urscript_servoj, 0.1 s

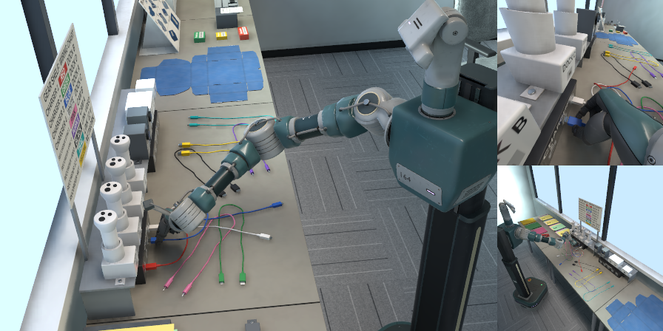R joints 45 55 -59 75 24 -92 155, 552 -517 36, 41 -28 -87, -56 -83 0, 4, tips 14 33 124, 16 60 127, 6 45 62, -10 43 56, -22 42 51. Torso joints 672. Base. Camera 1038 722 1168, -45 -69 -57, -82 58 -5
servoj([0.7865, 0.9528, -1.0313, 1.3058, 0.4245, -1.6131, 2.6997])
rq_move(244)
set_thumb([0.014, 0.033, 0.124])
set_index([0.016, 0.060, 0.127])
set_middle([0.006, 0.045, 0.062])
set_ring([-0.010, 0.043, 0.056])
set_little([-0.022, 0.042, 0.051])
set_torso([0.672])
set_base([0.000, 0.000, 0.0000])

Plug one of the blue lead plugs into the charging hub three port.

servoj([0.7886, 0.9500, -1.0309, 1.2997, 0.4224, -1.6104, 2.6998])
rq_move(255)
set_thumb([0.019, 0.050, 0.119])
set_index([0.019, 0.041, 0.120])
set_middle([0.006, 0.045, 0.063])
set_little([-0.021, 0.041, 0.051])
set_base([0.000, 0.000, 0.0003])
